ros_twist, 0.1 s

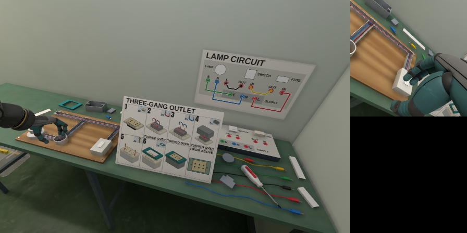R 459 60 172, 0 0 -100, 93 38 0, 38, tips 13 16 104, 18 65 105, 3 69 105. Base. Camera 490 -529 600, 57 58 -58, 75 -65 8

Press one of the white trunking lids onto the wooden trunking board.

twist: {linear: {x: -0.003, y: 0.286, z: -0.067}, angular: {x: 0.01, y: -0.02, z: 0.70}}
gripper: {position: 0.038}
thumb: {thumb_x: -0.007, thumb_y: -0.110, thumb_z: 0.005}
index: {index_x: 0.000, index_y: 0.067, index_z: 0.007}
middle: {middle_x: 0.000, middle_y: 0.014, middle_z: 0.007}
cmd_vel: {linear: {x: 0.000, y: 0.000}, angular: {z: 0.00}}
